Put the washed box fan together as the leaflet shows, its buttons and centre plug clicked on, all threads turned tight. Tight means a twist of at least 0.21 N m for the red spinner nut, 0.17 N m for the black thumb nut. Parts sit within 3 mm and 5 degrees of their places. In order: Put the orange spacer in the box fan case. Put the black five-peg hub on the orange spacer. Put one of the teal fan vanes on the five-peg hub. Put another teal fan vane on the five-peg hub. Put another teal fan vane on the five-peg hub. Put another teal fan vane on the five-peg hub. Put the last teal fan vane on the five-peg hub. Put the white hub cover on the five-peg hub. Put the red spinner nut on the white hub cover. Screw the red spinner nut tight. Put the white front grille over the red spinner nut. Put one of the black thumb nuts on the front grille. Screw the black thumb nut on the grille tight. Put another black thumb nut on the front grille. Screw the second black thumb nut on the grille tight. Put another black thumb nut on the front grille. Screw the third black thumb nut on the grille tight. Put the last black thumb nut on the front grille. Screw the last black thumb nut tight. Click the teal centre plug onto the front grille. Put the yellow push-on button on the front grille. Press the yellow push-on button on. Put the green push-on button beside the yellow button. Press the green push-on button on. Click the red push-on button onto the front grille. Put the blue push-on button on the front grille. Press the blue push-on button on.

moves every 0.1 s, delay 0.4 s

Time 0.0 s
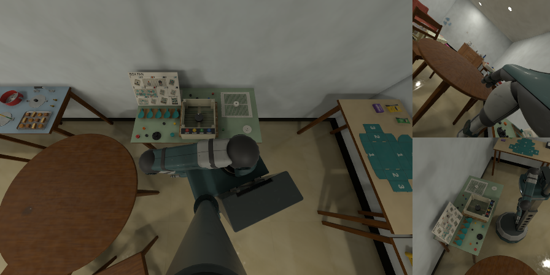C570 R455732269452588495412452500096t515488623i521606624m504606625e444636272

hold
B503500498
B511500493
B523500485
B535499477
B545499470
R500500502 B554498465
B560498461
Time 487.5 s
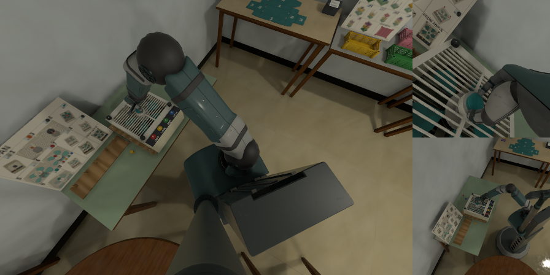C570 R396673357500600500416500555020t515522624i515570625m506544574e472555311

Rm500500497
R500499500
R500498500t500511498m500500497
R500497500
R500496499
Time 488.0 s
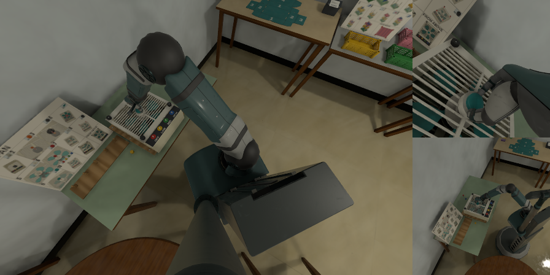C570 R396673357500600500417500555019t516523624i515570625m506544569e472555311

Rm500500497
hold
hold
R500499500
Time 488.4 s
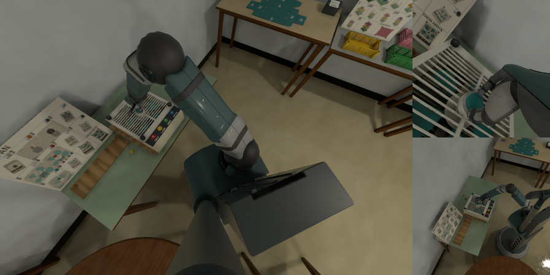C570 R397673357500600500417500555018t516523624i516569625m506544566e473555311

R500501500t500508499i500492499m500501500
Rt500503500i500497500
Rt500499500i500501500m500500501
Rt500497500i500504500m500499500
Rt500495500i500505500
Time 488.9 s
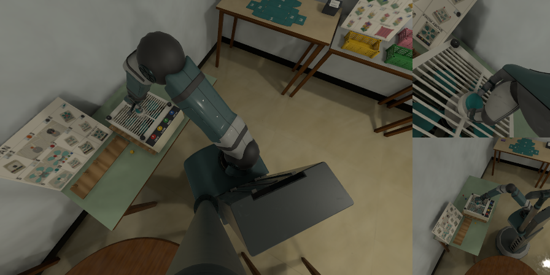C570 R396672357500600500416500555018t515523624i516569625m506544563e473555311

Rt500494500i500507500m500499505
Rt500496500m500500506
Rt500499500m500500506
Rm500500506
Rm500500505
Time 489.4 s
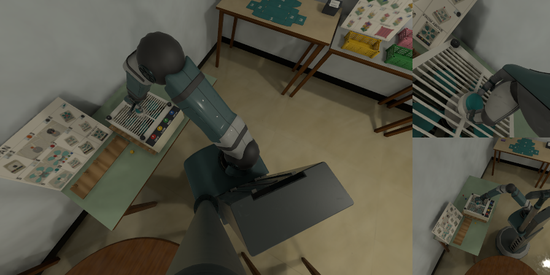C570 R396673357500600500416500555023t515519625i515572626m506544563e472555311

R500498499
R498491492500499500500
R496484482500497500500t500499500m500500501
R493483467500494500500
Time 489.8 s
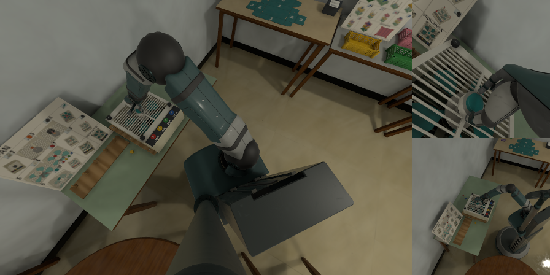C570 R396673357500600500416500555029t515516625i515577626m506543570e472555311

R490487455500492499500
R488490449500490499500
R488492447500490500500
R488496446500490500500
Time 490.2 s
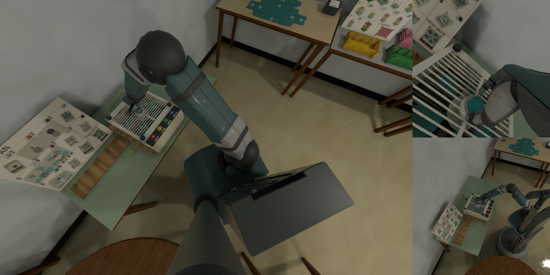C570 R396669353499600500415499553029t515516625i515577626m506544574e474553309

R487503446500490500500
R488517451500491500500
R489530457499492500500
R491539464499493500500
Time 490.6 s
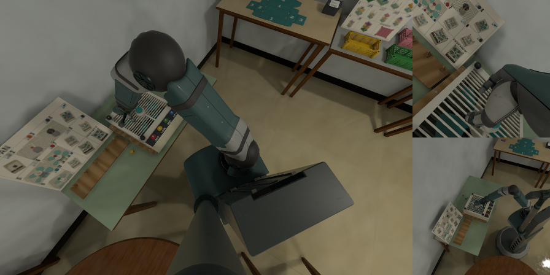C570 R391665333500600500409500541030t515516625i515577626m506543574e474548300

R493541469500494500500
R495535476500495500500
R496525483500497500500
R498513491
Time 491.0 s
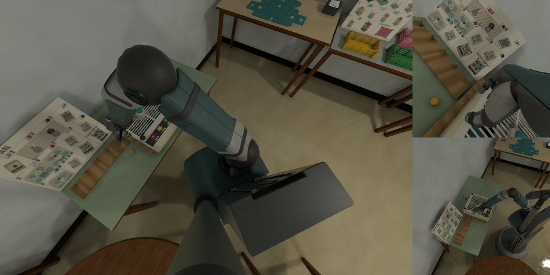C570 R387671314500600500404500528030t515516625i515577626m506543574e469550293

hold
hold
hold
hold
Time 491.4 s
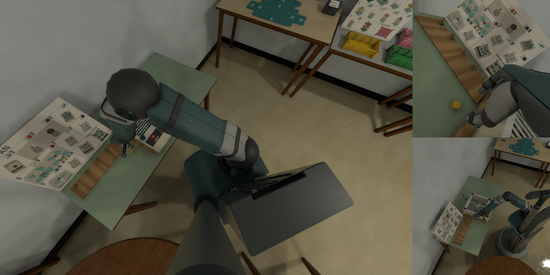C570 R385685304500600500402500521030t515516625i515577626m506543574e460559291

R497514498500499500500t500506500i500495500
R493529497
R492538498i500495500
R494536499t500505500i500496500
R498528499t500504499i500496499
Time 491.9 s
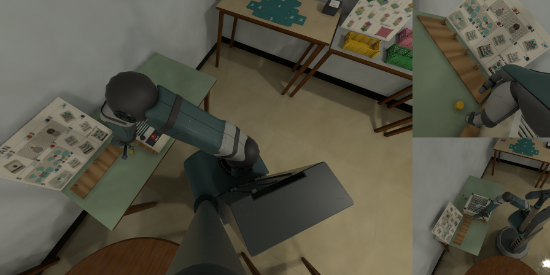C570 R384687303500600500402500521030t515516625i515577626m506543574e460560290

R500518500t500503500i500498500
R500509500t500504499i500495499m500500499
Rt500499500i500501500m499500500
Rt500499500i499500500m500500501
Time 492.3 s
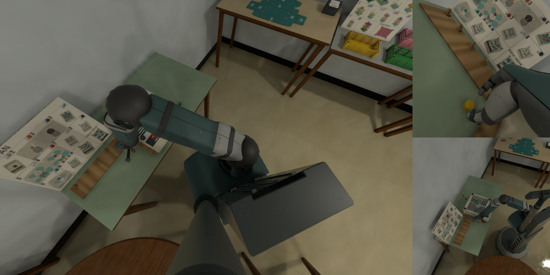C570 R382700302501600500402501520021t515522625i515572626m506543574e453571291

Rt500503500i500497500m500500501
Ri500497500
Rt500504500i500496500
Rt500504500i500497500
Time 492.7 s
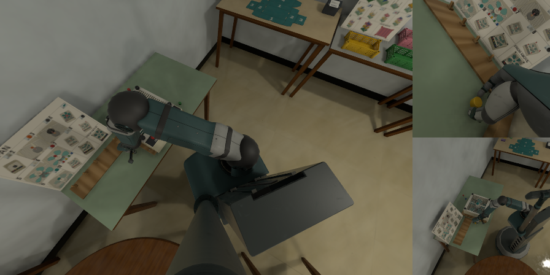C570 R381705301500600500402500520016t515525624i516569625m506543574e450575291

Ri500496500
Rt500503500i500496500
Rt500503500i500496500
Rt500503499i500497499m500500499
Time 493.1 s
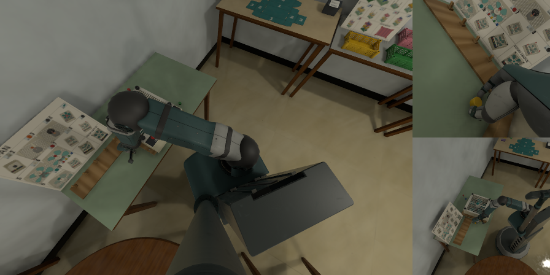C570 R381705301500600500402500520011t515528624i515566625m506543574e450575292

Rt500508498i501493498m500500497
Rt501512496i502489496
R501499500m500500497
R501492500t501512496i502488496m500500497
R500485500t501512497m500500497
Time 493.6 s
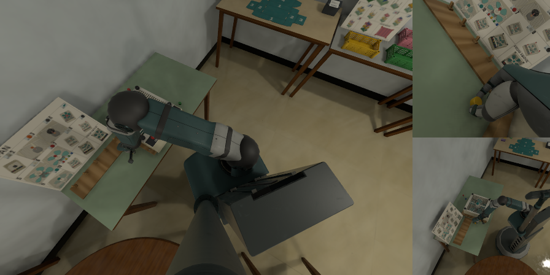C570 R381705301500600500402500520008t515530624i515563626m506543574e450575292

R500482500m500500497
R500484500m500500497
R500490500
Rm500500497
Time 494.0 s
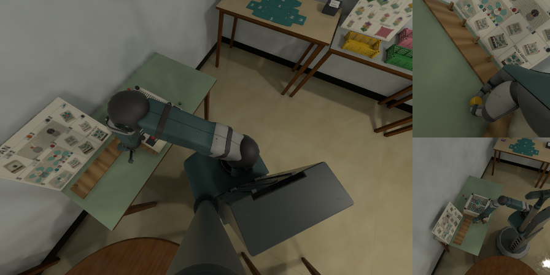C570 R382704301500600500402500520006t515532624i516562625m506544571e451573291

hold
Rm500500497
R501499501t501513496i501487496m500501498
R504489503t502514496i502486496m500501498
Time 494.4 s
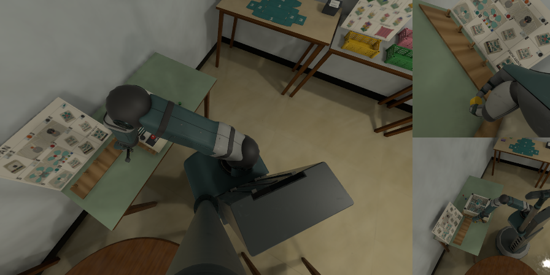C570 R381698302500600500402500520006t515532624i516562625m507544567e453569291

R508477505500501500500
R513464507500502500500t501515495
R517456509500502500500
R518452510500503500500
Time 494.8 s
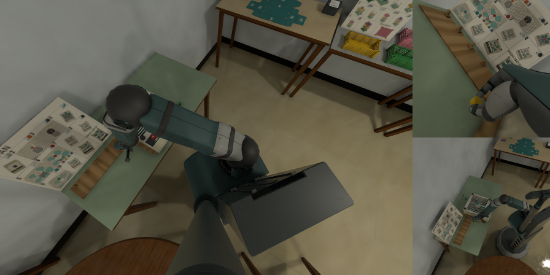C570 R381698302500600500402500520006t515532624i515562625m507544564e454569291

R520453512500504500500
R525457515500504500500
R531464518500505499500
R538480523500507499500
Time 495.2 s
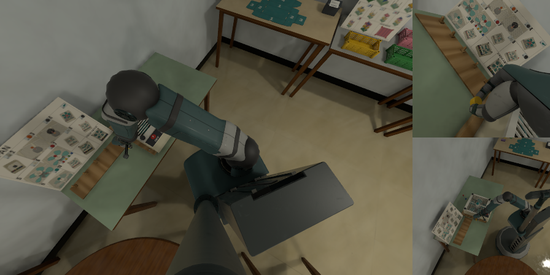C570 R386684304500600500403500522006t515532624i516562625m507545563e462557291

R543495526500509500500
R545504528500509500500
R546507528500510499500
R544509527500510499500
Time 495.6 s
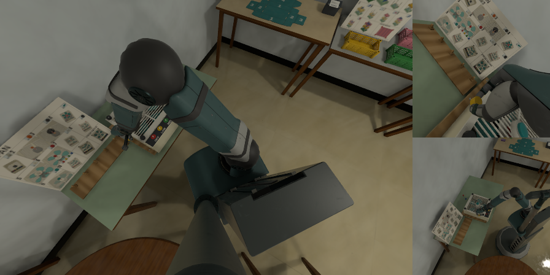C570 R397666310500600500404500528006t515532624i516563625m507545563e477543291

R541512525500510499500
R531514520500507499500
R520514513500505500500
R510509507
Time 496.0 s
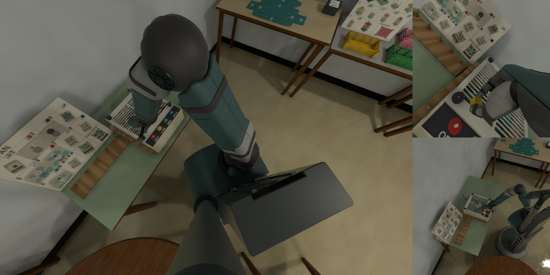C570 R415666321499600500409499541006t515532624i516563625m507545563e486539294

R504503504
R501500502
Rt502514496i502485495
R500501501
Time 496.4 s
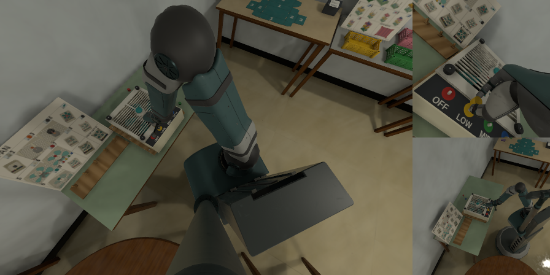C570 R428671329500600500414500551006t515532624i516563625m507545563e487539298

R500504501500500500500
R500507501
R500508501
R501507501
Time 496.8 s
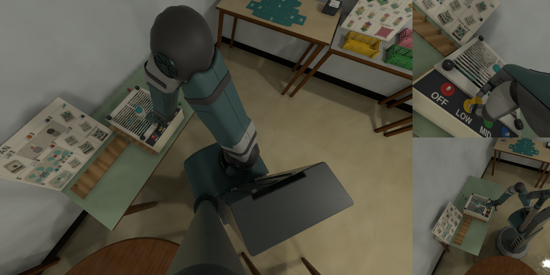C570 R429672329500600500414500552006t515532624i516562625m507545563e487539299

R501506500
R500506500
hold
hold
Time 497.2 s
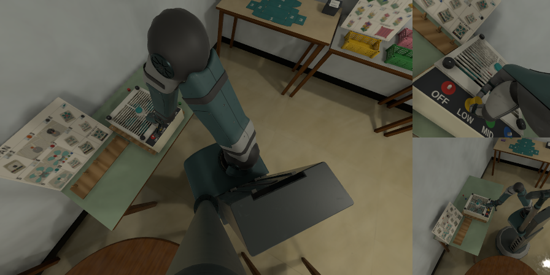C570 R429675330500600500414500552006t516532624i515562625m507545563e485541300

hold
hold
Rt500507498i501493498
Rt500501500i500500501
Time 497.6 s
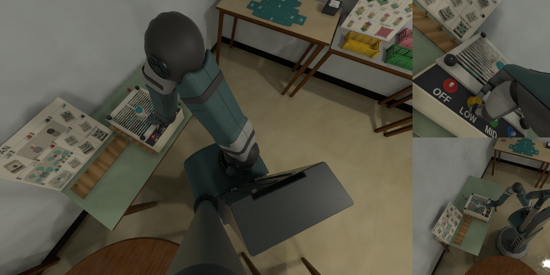C570 R429677330500600500414500552006t516532624i515562625m507545563e483542302

Rt500498500i500502500
Rt500496500i500504500
Rt500496499i500504499
Rt500497500i500504500
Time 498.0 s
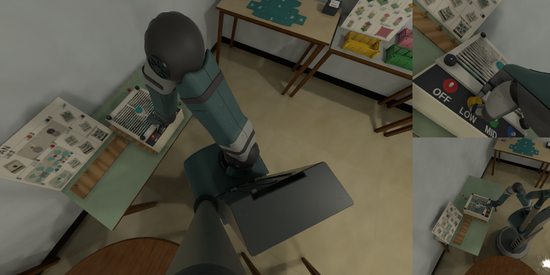C570 R429677330500600500414500552007t516532624i515562625m507545563e483542302

Ri499504500
Ri499504500
R502497499i499505501
R506491497i500505501
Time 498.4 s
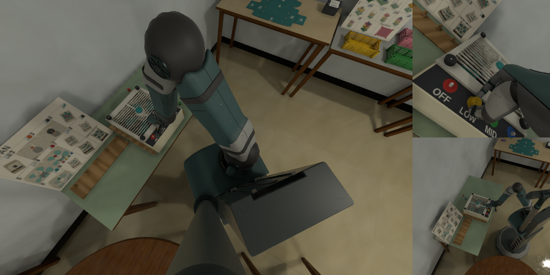C570 R429677330500600500414500552011t516528624i515564625m507545563e483542302

R510489495t500498500i500504501m500499505
R512495493i501501500m500498507
R510502494m500499509
R505507497i500499500
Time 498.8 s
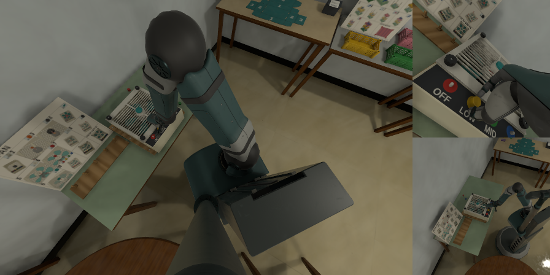C570 R430676329500600500414500552015t516526624i515569625m507545563e484542301

R502510499m500501504
R501513499
R502516499
R503519499m500500501
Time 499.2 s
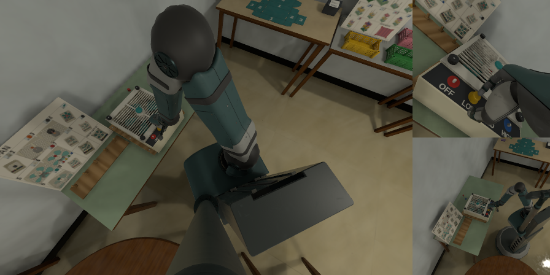C570 R433674327499600500414499552017t516525624i515571625m507543571e487539299

R503521499
hold
Ri500504502
hold
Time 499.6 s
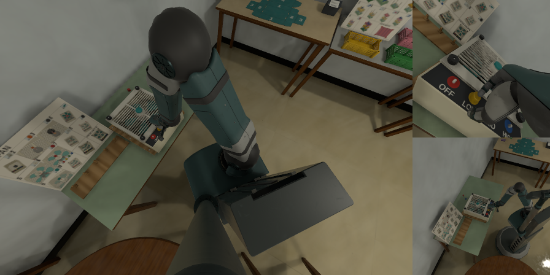C570 R432675328496600502415496552016t516524624i515568624m507544573e485540300

Ri500505503
R505515498i500506503
R505506498
R500501501t500502500i501503502
R491499506t500507499i501495499m500500499
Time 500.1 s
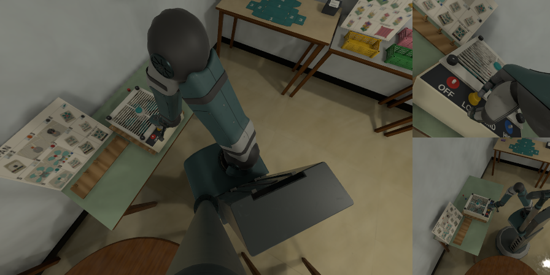C570 R432675328495600503415494552016t516524624i515567623m507543574e484541301

R487499508t500511498i501491498m500500497
R489502507t499499500i499499500m499500501
R494506504
R498509502
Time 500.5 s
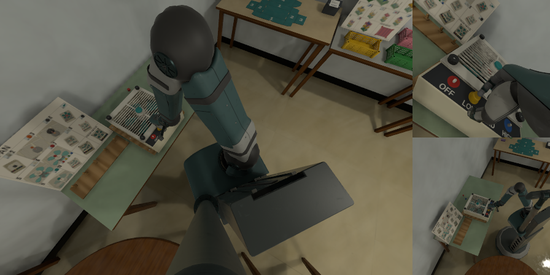C570 R433674328498600501415498552016t516525624i516569626m507543574e487539299

R499508501
hold
hold
Rt500504500i500496500
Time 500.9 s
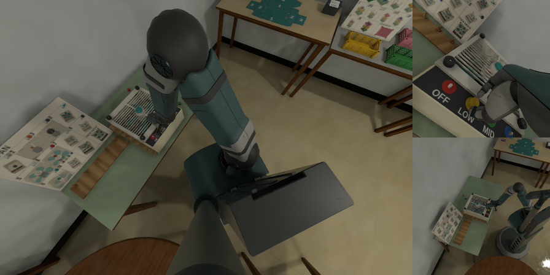C570 R429676330500600500414500552013t515527624i515567625m506543574e485541301

hold
Rt500504500i500495500
Rt501499500i501494500
Ri501494500
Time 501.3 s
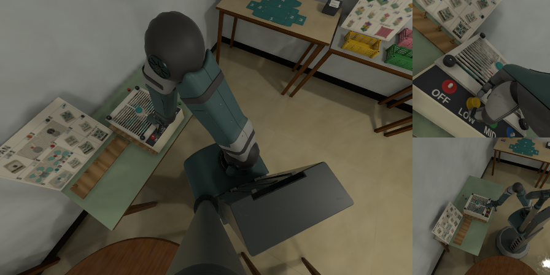C570 R428676330499600500414499552014t515526624i515566625m506543574e483542302

Ri501493500
R502504499i501492499
Rt500501500i501491499
Ri501491499
Rt500504499i501493498m500500499
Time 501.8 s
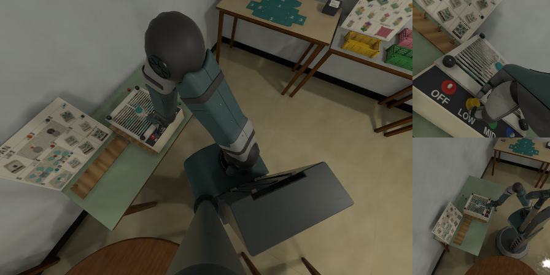C570 R428676330499600501414499552012t515527624i515564626m506543575e483542302

Rt500508498i501490496m501500497
Rt501511498i502487495
Rm500500497
Rm500500497
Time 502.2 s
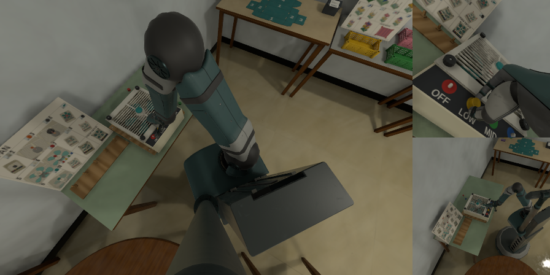C570 R429677330499600500414499552010t515527624i516559627m506543575e483542302

Rm500500497
R501500499m500500497
R502499499
R502498499m500500497
